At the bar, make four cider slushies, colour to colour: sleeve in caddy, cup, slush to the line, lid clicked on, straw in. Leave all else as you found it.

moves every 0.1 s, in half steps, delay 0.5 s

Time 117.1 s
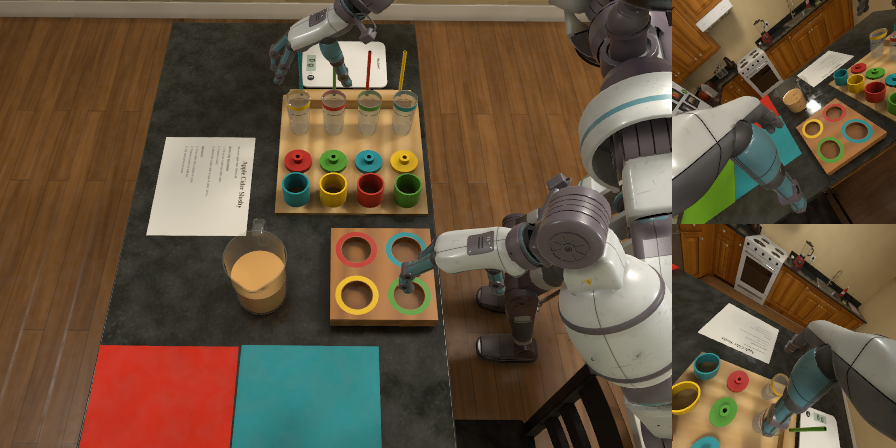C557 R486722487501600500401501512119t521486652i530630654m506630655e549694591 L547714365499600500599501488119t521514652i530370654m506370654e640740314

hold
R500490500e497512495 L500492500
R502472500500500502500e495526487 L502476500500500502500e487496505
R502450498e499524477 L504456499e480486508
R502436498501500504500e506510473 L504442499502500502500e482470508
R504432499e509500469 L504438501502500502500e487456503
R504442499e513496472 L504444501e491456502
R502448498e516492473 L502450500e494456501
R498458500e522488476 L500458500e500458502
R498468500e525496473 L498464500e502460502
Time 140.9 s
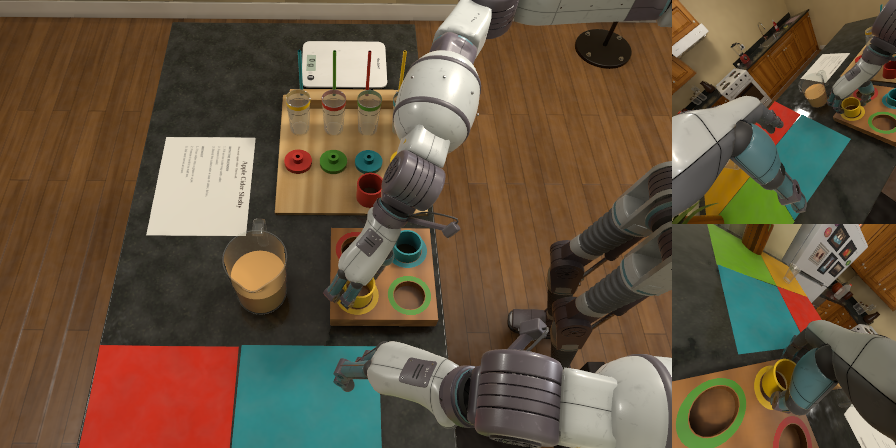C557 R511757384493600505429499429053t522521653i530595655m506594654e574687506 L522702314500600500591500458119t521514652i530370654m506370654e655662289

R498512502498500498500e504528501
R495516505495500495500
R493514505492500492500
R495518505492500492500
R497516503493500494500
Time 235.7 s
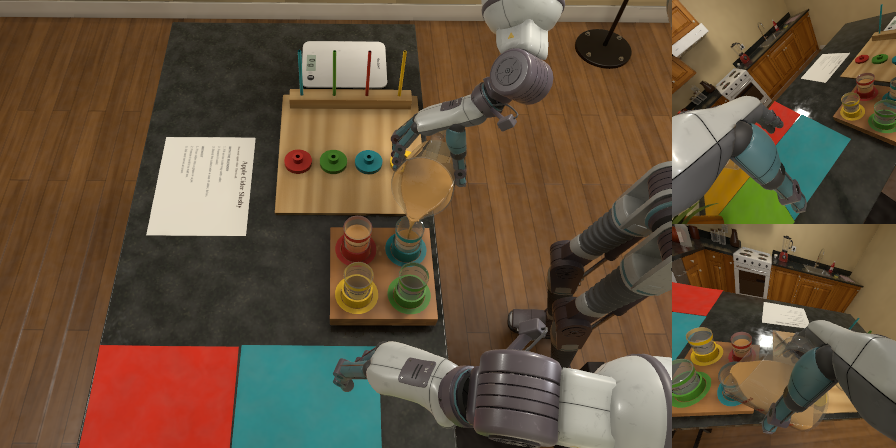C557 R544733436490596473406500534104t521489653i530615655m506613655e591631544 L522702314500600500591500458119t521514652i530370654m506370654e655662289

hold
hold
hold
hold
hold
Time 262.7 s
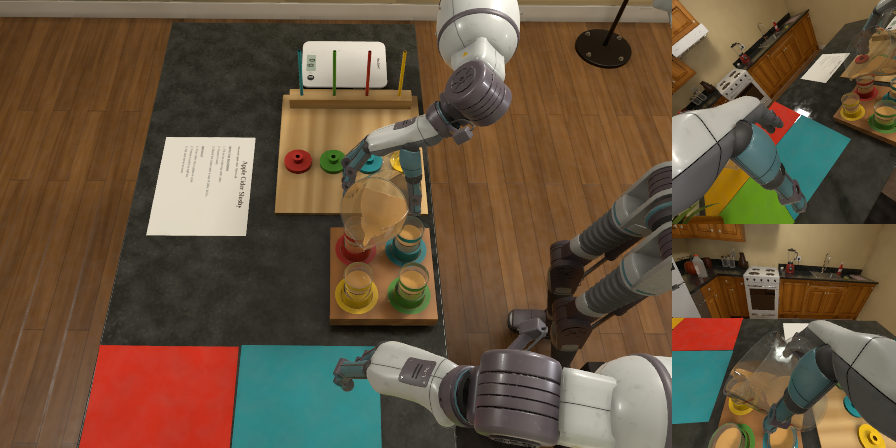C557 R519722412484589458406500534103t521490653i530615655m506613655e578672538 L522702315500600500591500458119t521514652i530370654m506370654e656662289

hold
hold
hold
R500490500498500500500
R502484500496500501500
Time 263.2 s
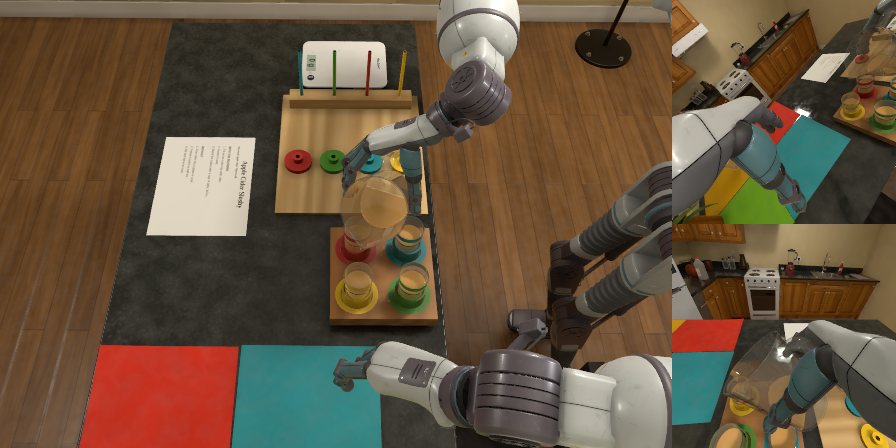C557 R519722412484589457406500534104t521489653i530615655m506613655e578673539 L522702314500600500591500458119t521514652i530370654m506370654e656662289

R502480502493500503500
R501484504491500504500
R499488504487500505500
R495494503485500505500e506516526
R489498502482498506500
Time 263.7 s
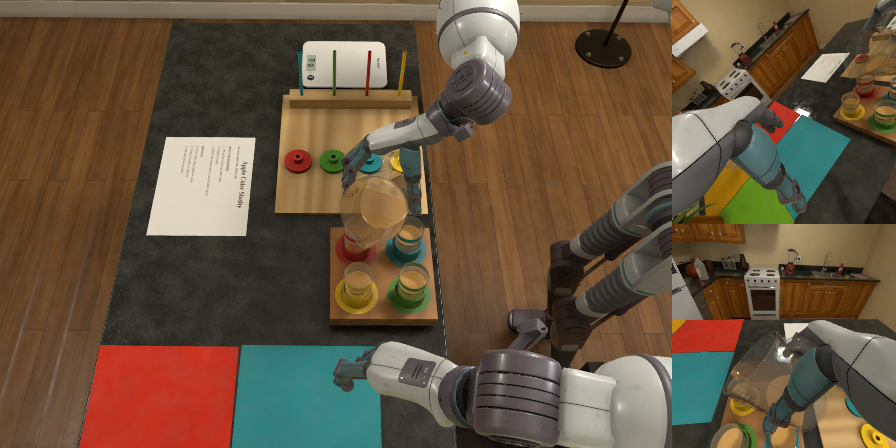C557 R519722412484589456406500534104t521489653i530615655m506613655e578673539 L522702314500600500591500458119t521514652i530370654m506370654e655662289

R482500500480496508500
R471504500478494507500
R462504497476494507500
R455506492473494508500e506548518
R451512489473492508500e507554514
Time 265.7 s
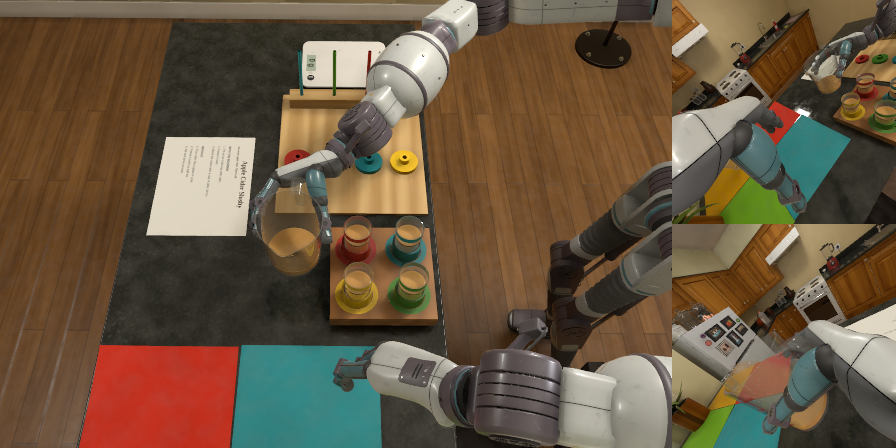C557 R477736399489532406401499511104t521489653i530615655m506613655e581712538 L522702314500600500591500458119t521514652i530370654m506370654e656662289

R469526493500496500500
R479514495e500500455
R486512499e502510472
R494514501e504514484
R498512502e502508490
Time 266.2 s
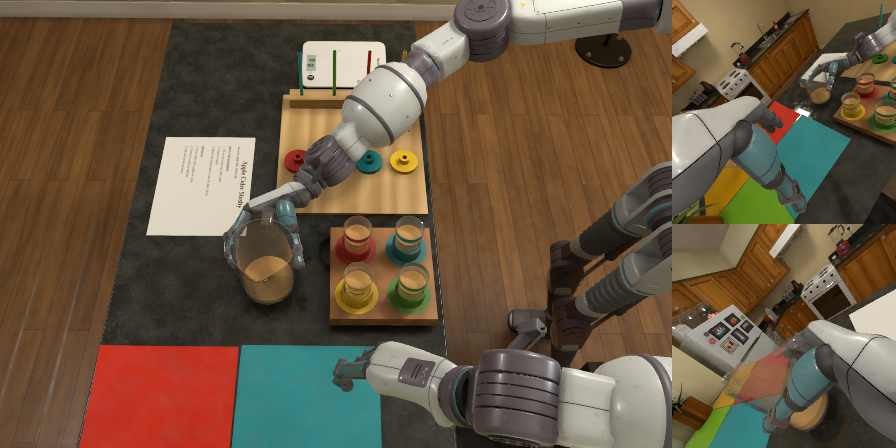C557 R464753395496524403400499504104t521489653i530615655m505613655e578713518 L522702314500600500591500458119t521514652i530370654m506370654e655662289

R500510498e501506494
R500510498e501506496
R500506500e500506498
R500502502e500502500
Re500502498
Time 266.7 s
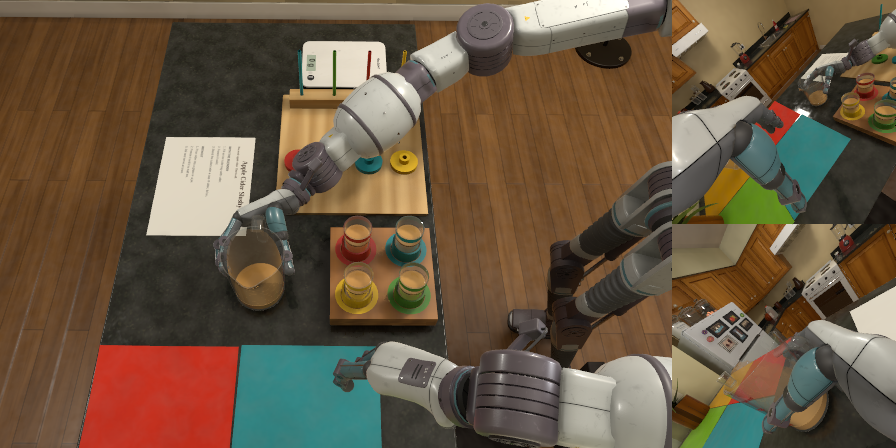C557 R460758394498525403400499502104t521489653i530615655m505613655e578712506 L522702314500600500591500458119t521514652i530370654m506370654e655662289

hold
hold
hold
hold
Rt500530504
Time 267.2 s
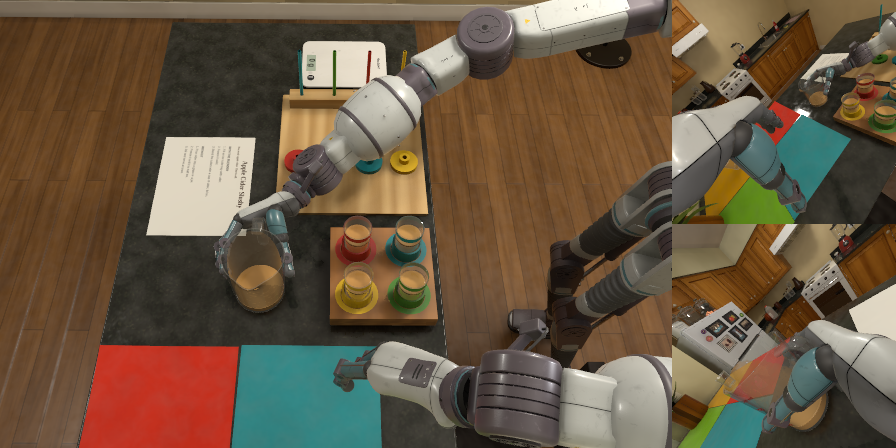C557 R460759394497525403400499502104t522489653i530615655m506613655e578714505 L522702314500600500591500458119t521514652i530370654m506370654e656662289

hold
hold
hold
Rt500522504i499481501m500494500
Rt500506502i500495501m500498500
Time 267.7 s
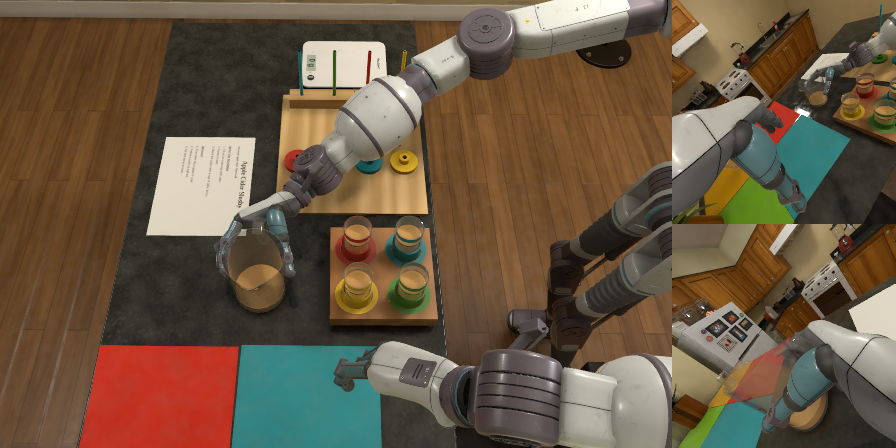C557 R460759394497525403400499502104t523489653i530615655m506613655e578714505 L522702314500600500591500458119t521514652i530370654m506370654e656662289

Rt500499500i500501500m500501500
hold
Rt500501500i500501500m500501500
Rm500501500
Rt500499500i500503500m500504500
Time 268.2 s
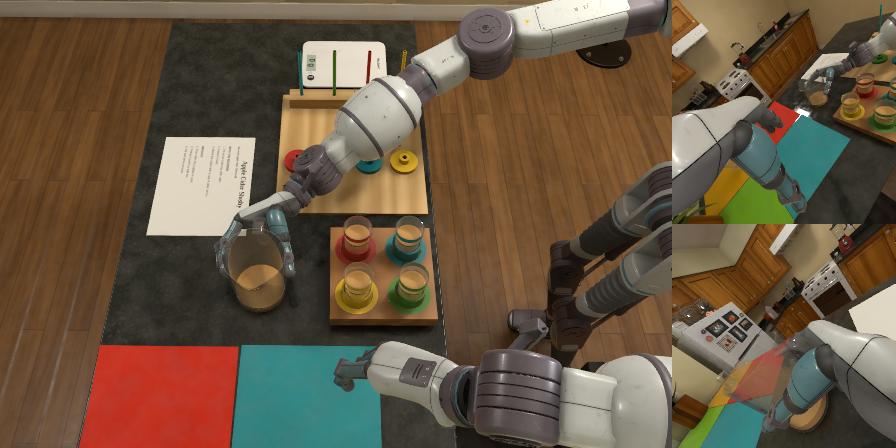C557 R460759394497525403400499502104t522489653i530615655m506613655e578714505 L522702314500600500591500458119t521514652i530370654m506370654e655662289

Ri500509500m500509500
Rt499499500m500512500
Ri500506499
hold
hold
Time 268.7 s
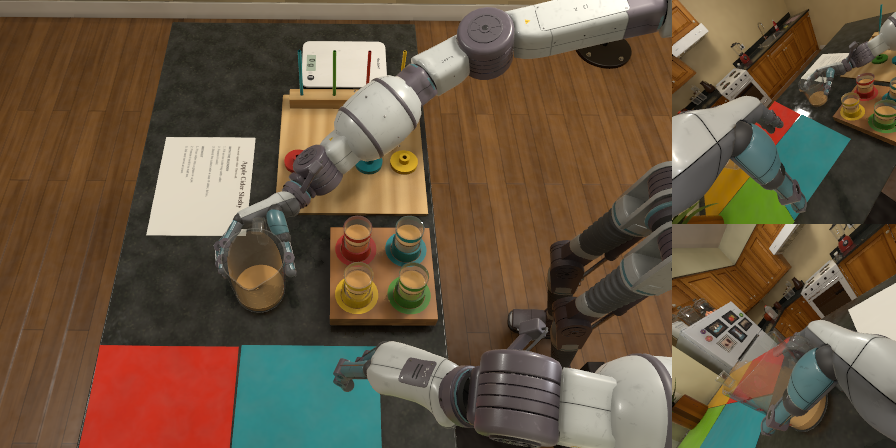C557 R460760394497525403400499502108t522487652i530617655m506615655e578714505 L522702314500600500591500458119t521514652i530370654m506370654e656662289

Rt500501500
hold
R500496502m500501499
R500478508i499503499m500503499
R500454516
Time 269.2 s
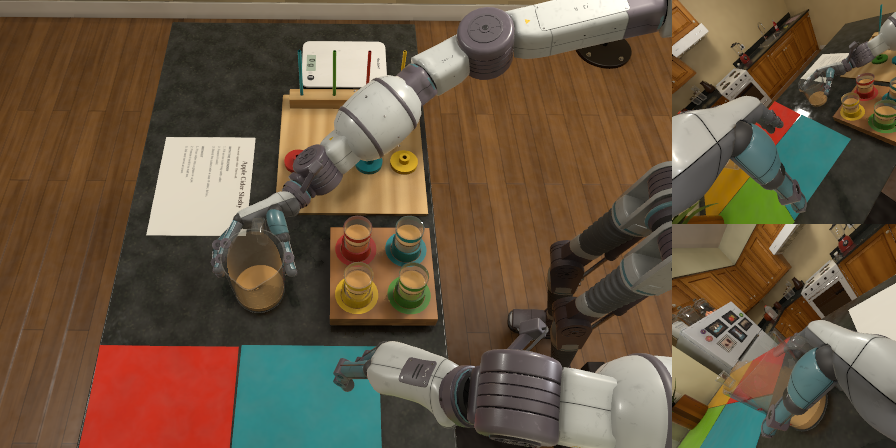C557 R460760394497525403400499502119t522485652i530627654m506627655e578714505 L522702314500600500591500458119t521514652i530370654m506370654e656662289

R502426527i500502500m500502500
R503408533
R502398535500498500500
R503398533t500508501i500494501m500497500
R502398527t500511501i500491501m500493500
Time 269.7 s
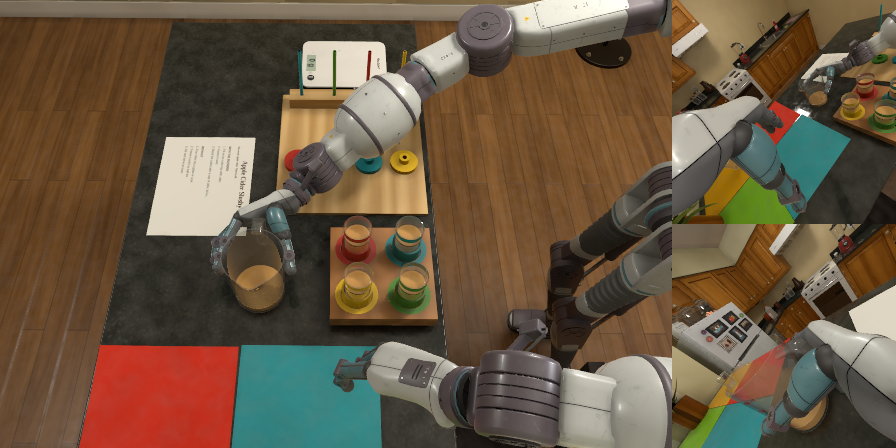C557 R460757395497525403400499503119t522486652i530629653m506629654e578713506 L522702314500600500591500458119t521514652i530370654m506370654e656662289

R502404519t500510501m500490500
R500420508i500495500m500494500
R499444504i500497500m500495500
R500474500
R500492500
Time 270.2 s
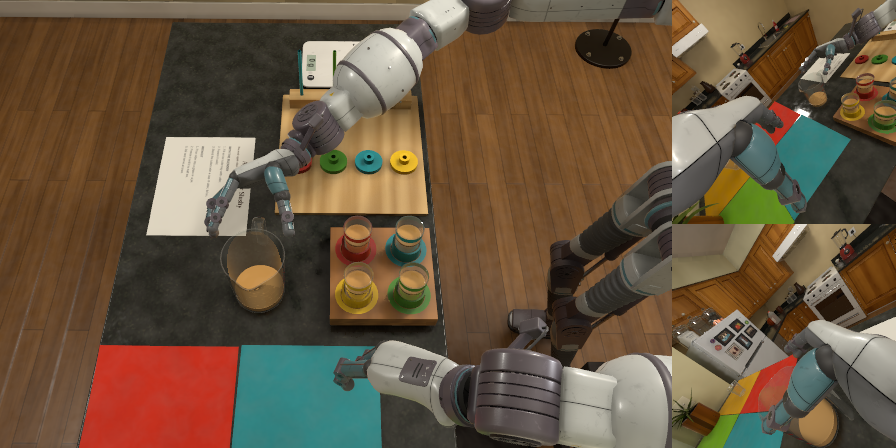C557 R460733403497525403400499502116t522491652i530626654m506628654e575697521 L522702315500600500591500458119t521514652i530370654m506370654e656662289

hold
hold
hold
hold
hold
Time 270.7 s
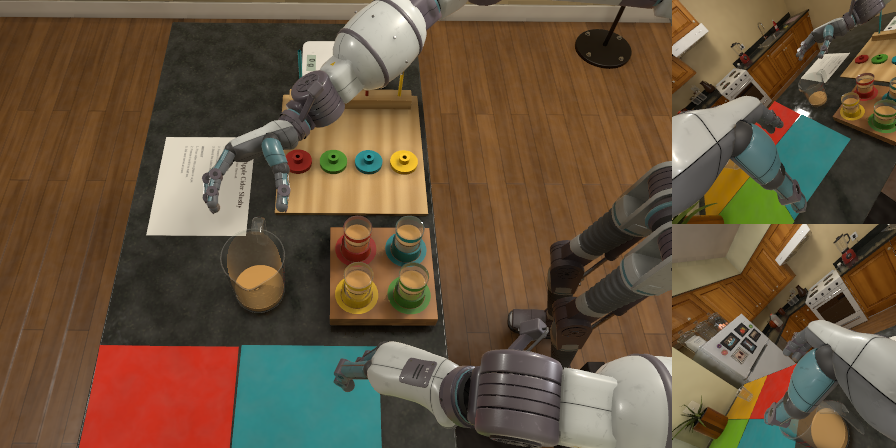C557 R460718405498525403400499502100t522498653i530618655m506619654e575682526 L522702314500600500591500458119t521514652i530370654m506370654e656662289

R498498502502502500500
R495498505503502503500
R491496510505504505500
R488496516506506508500
R485494521510506510500
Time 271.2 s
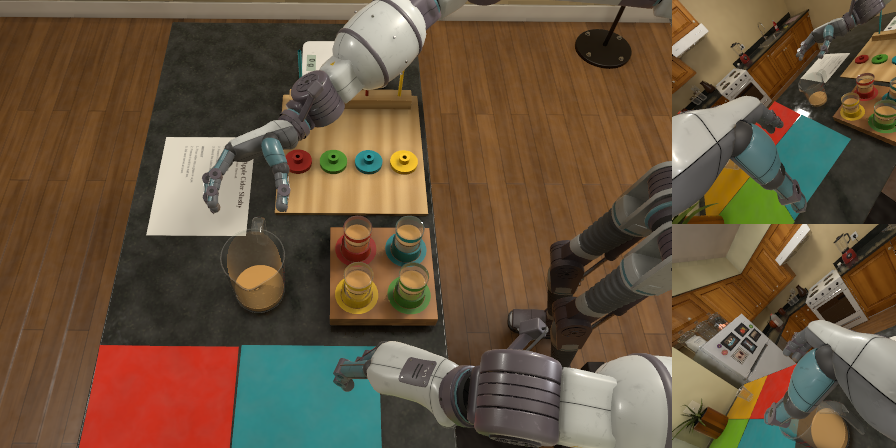C557 R460718405498525403400499502100t522498653i530618655m506619654e575682526 L522702314500600500591500458119t521514652i530370654m506370654e656662289

R482492527512508511500
R479492530514510511500
R478494532518510512500
R479494536520510513500
R479494540522510511500e504486517
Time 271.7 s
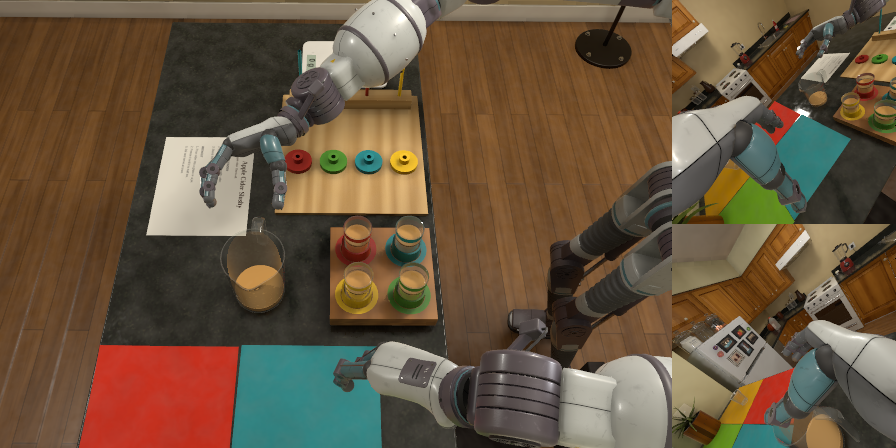C557 R458718407494529404400495505100t522498653i530618655m506619654e575683527 L522702314500600500591500458119t521514652i530370654m506370654e656662289

R479500547526510512500e503492521
R478500550530510511500e505492524
R481500555533510510500e506490526
R488500553533506508500e507490524
R491502555536504506500e506488526
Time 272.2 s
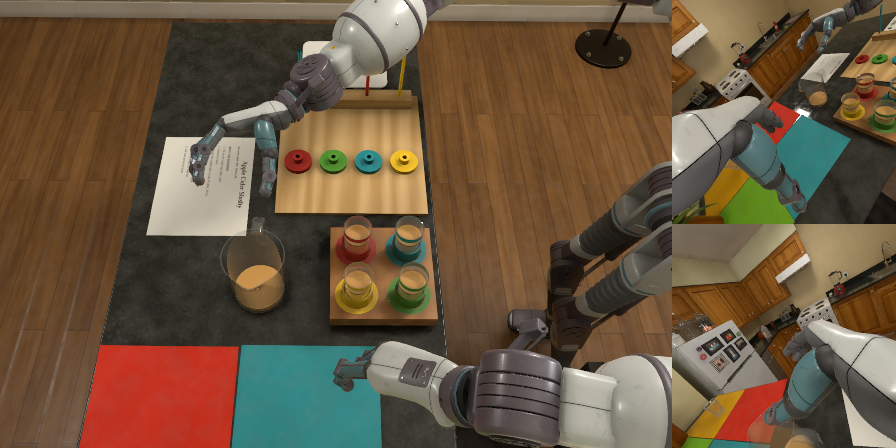C557 R453716416482541411402483512100t522498653i530618655m506619654e576680531 L522702314500600500591500458119t521514652i530370654m506370654e656662289

R497506557538502505500e506488526
R502508556540498503500e506490526
R507504557539496501500e508488527
R514508555540492497500e508488527
R520508556540488497500e508488527
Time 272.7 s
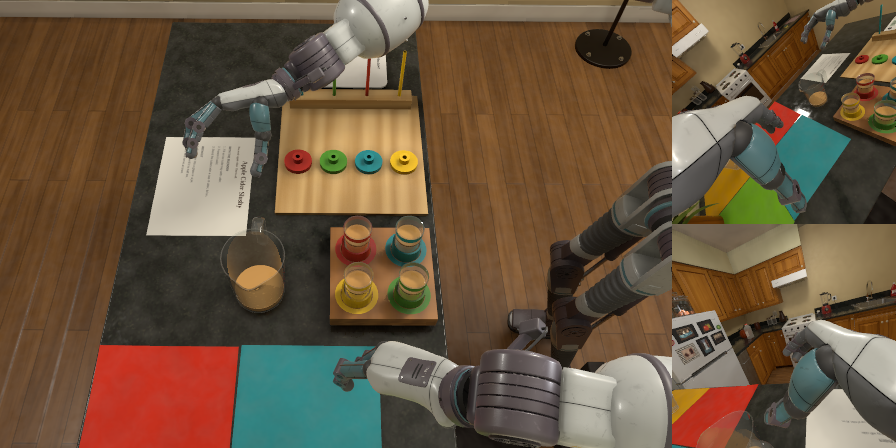C557 R448717430472561426405472512100t522498653i530618655m506619654e577679537 L522702314500600500591500458119t521514652i530370654m506370654e656662289

R527508551538484494500e508488527
R530502548536482494500e508488527
R534502547535478492500e509490525
R538504541533474491500e509492523
R540494540530472493500e509488523
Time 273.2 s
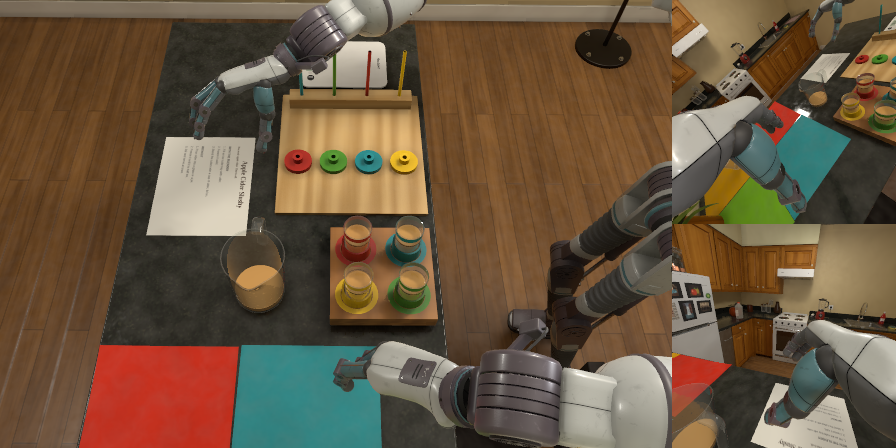C557 R449720445474582450405469499100t522498653i530618655m506619654e579676543 L522702314500600500591500458119t521514652i530370654m506370654e656661289

R543494536528472494500e510490521
R541494534524472493500e510492521
R540492532522472493500
R539494527520470492500
R538492523516472493500
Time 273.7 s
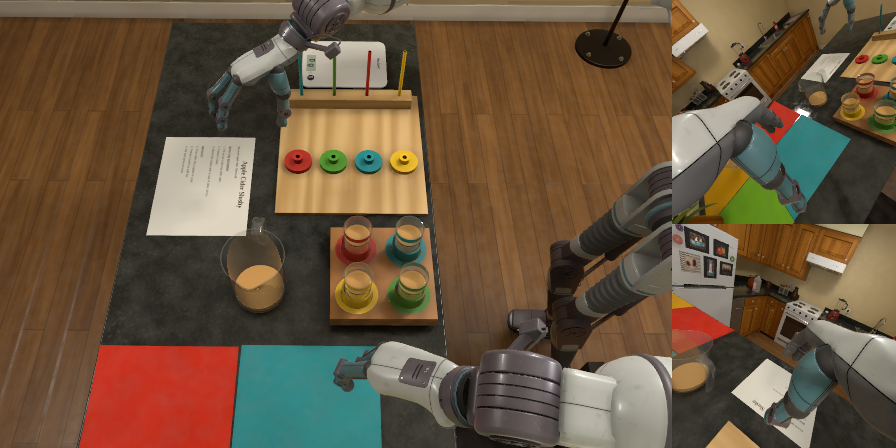C557 R459722458486595473406479473100t522498653i530618655m506619654e582674550 L522702314500600500591500458119t521514652i530370654m506370654e656662289

R534488520513474495500
R530490519511476496500
R527492514509478496500
R522492513507482497500
R516494510507486497500
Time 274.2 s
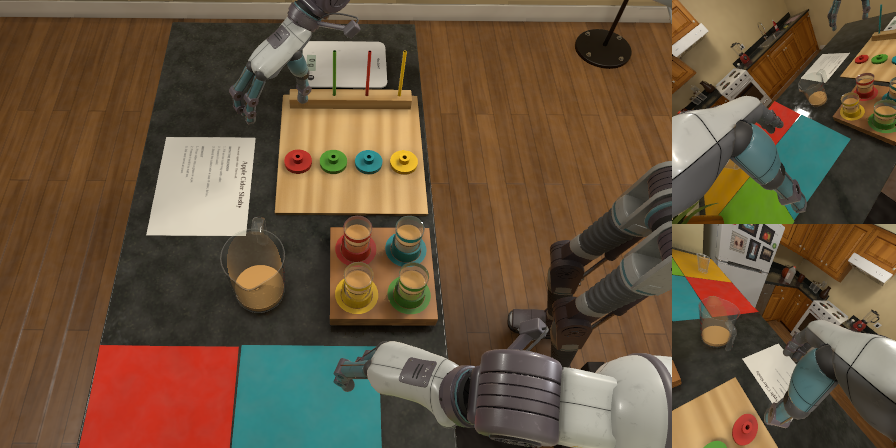C557 R469721466495599489414490450100t522498653i530618655m506619654e584671556 L522702314500600500591500458119t521514652i530370654m506370654e656661289

R513496507505490497500
R507498504
hold
R500498500500500500500
R500498500
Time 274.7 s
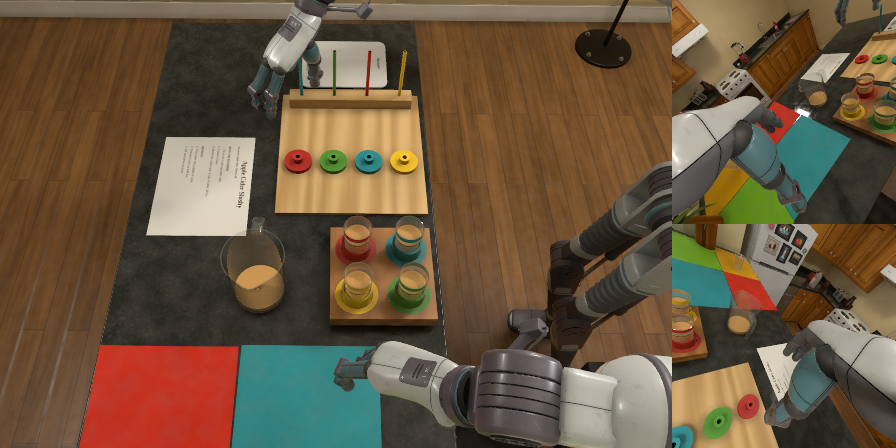C557 R477718471499600498427498432100t522498653i530618655m506619654e586671559 L522702314500600500591500458119t521514652i530370654m506370654e656661289

hold
R500502500t500503500i500499500m500499500
R500518500t500506500i500495500m500495500e500502502
R500538500t500509500i500492500m500492500e499510504
R500566500t500510500i500490500m500489500e499528504
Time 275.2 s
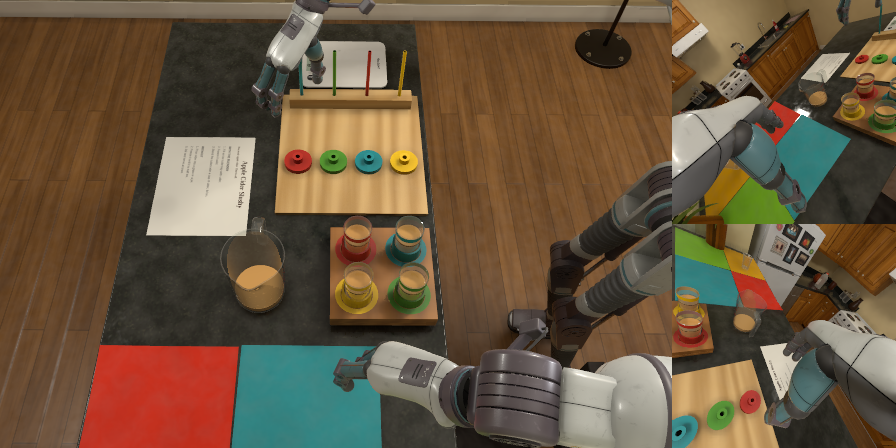C557 R478717472500600500429500429100t522498653i530618655m506619654e586671560 L522702314500600500591500458119t521514652i530370654m506370654e656661289

R498586500t500511500i500490500m500489500e499542504
R498598502t499512500i500489500m500489500e499548504
R498604502t499511500i500489500m500489500e500550502
R500602500t500510500i500489500m500489500e500550500
R500596498t500509500i500489500m500489500e500548498
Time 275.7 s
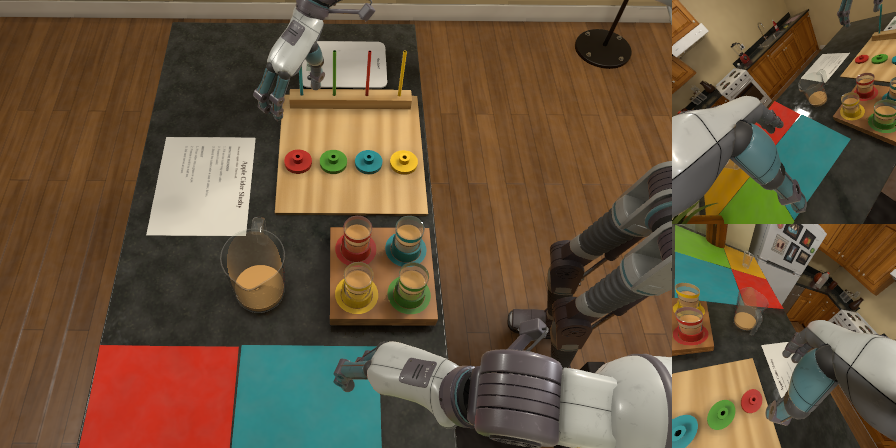C557 R479722472500600500429500429087t522505653i530612655m506613654e586671560 L522702314500600500591500458119t521514652i530370654m506370654e656662289

R500582498t500509500i500489500m500490500e501542496
R500560500t500507500i500495500m500495500e501530496
R498530500t500502500i500496500m500496500
R500514500t500502500i500499500
R502506500t500502500i500496500
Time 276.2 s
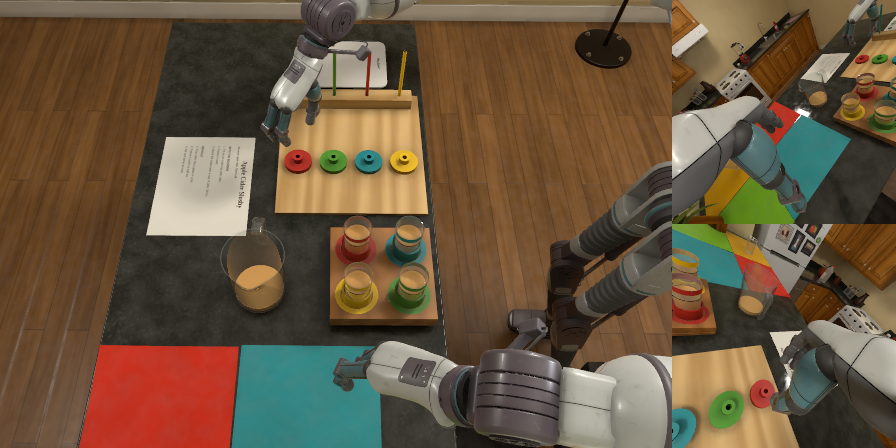C557 R478747472500600500429500429053t521521653i530595655m506595654e585683560 L522702315500600500591500458119t521514652i530370654m506370654e656662289

Rt500499500i500499500
Rt500501500i500501500
Ri500501500
R500506500t500502500i500498500m500498500
R500518502i500498500m500499500
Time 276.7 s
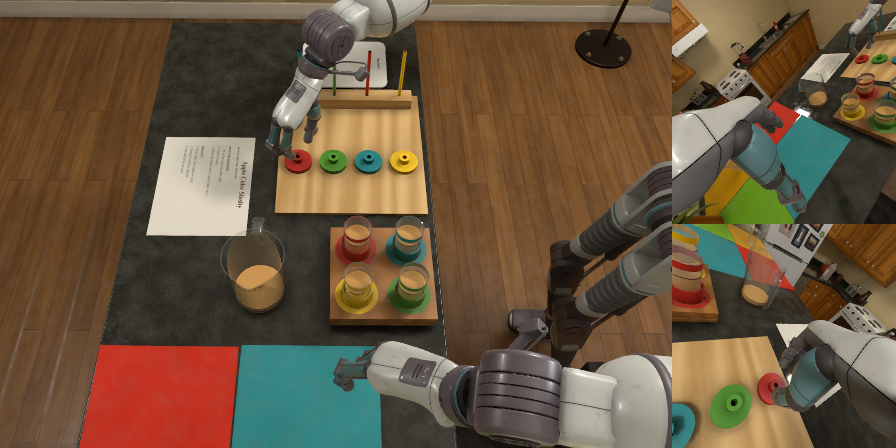C557 R478758472500600500429500429037t521529653i530586655m506586654e585690559 L522702314500600500591500458119t521514652i530370654m506370654e656661289

R499532504t501509499i500494499m500497500
R499542504t500502500i500499500m500499500
R500542502t500504500i500497500m500499500
R500540500t499498500i500502500
R500530500i500501500
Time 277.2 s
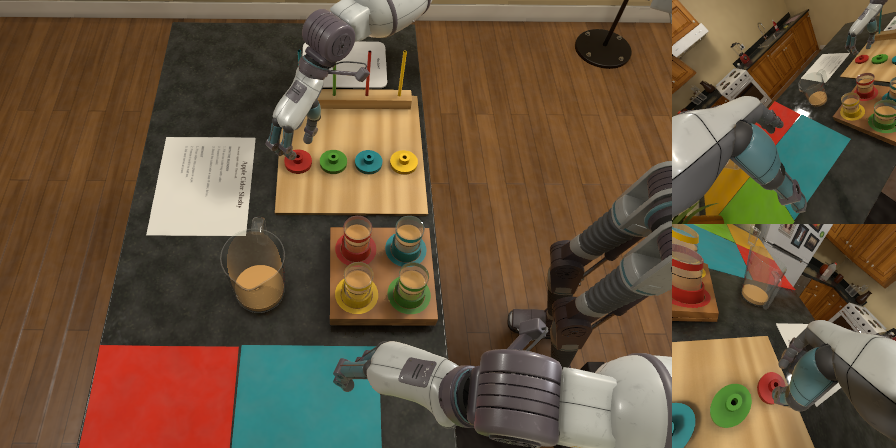C557 R478759472500600500429500429034t521530653i530585655m506585654e585690559 L522702314500600500591500458119t521514652i530370654m506370654e656661289

Rt500498500
hold
Rt500498501
hold
hold
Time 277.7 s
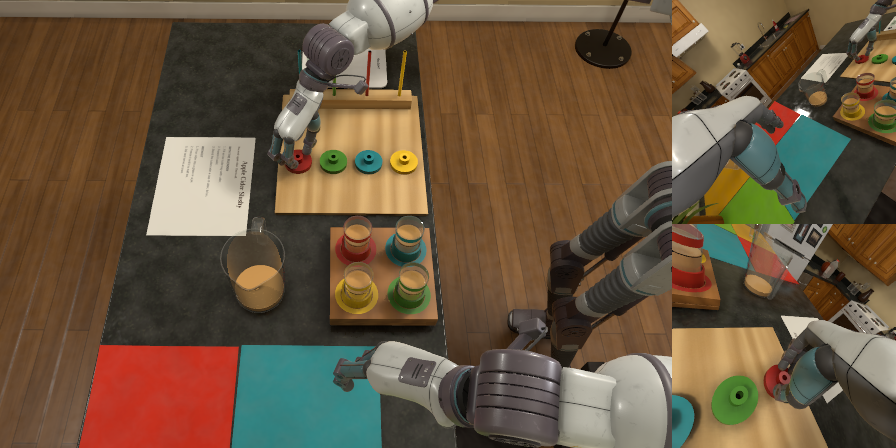C557 R478768473500600500429500429027t522535653i530582654m506584654e586696559 L522702314500600500591500458119t521514652i530370654m506370654e656661289

R500504500t500497501i500501500e499494504
R500502500t500500501i500499500m500498500
Rt500504500i500495500m500494500
Rt500508500i500491500m500491500
R500502500t500505500i500491500m500495500
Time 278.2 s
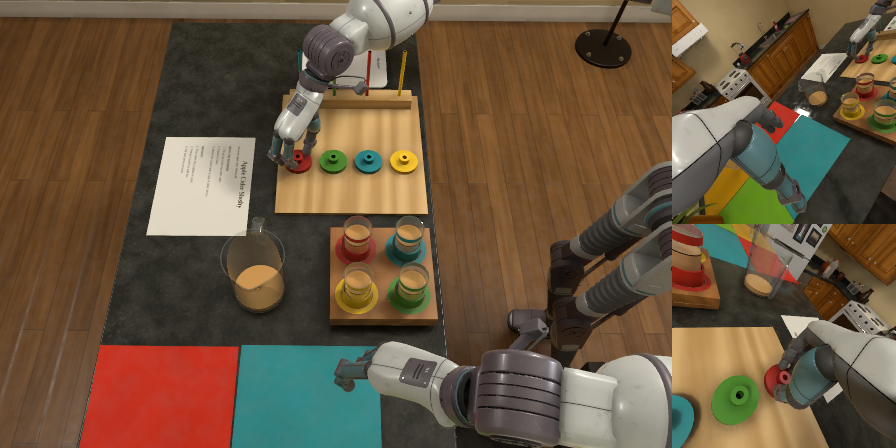C557 R478768473500600500429500429028t521534653i530583654m506584654e586696558 L522702314500600500591500458119t521514652i530370654m506370654e656661289

R500502500t500505500i500501500m500499500
Rt500501500i500499500m500499500
Rt501507498i500496498m500498499
Rt501511497i500490498m500495499
Rt501514496i500490497m500495498
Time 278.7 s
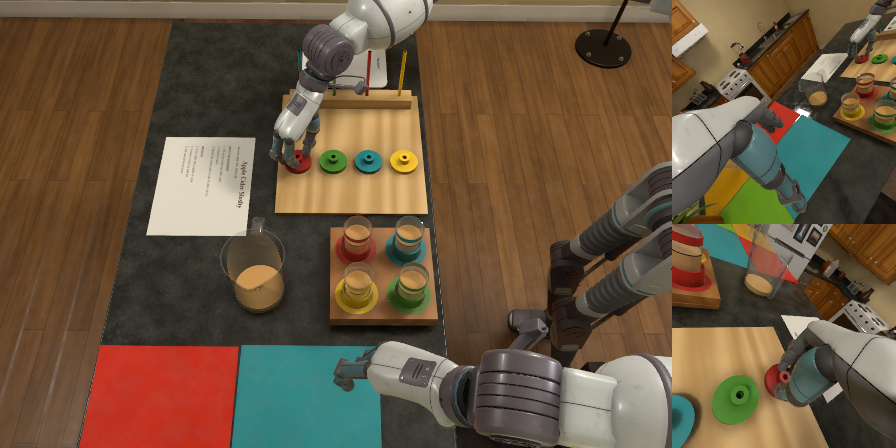C557 R478768473500600500429500429019t521538653i530577655m506577655e585695559 L522702314500600500591500458119t521514652i530370654m506370654e655662289

Rt501511497
Ri499492498
Rt501510497i499493498
Rt501509497i500494498m500497499
hold
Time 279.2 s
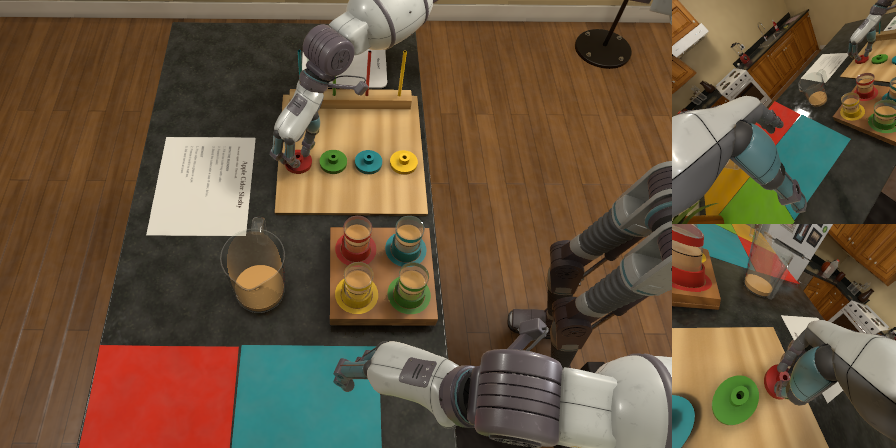C557 R478768473500600500429500429015t521540653i530576655m506576654e585695559 L522702314500600500591500458119t521514652i530370654m506370654e656662289

R500492498i500494498
R503470497
R508446483
R522430456500500498500
R539434429501500496500e490452481
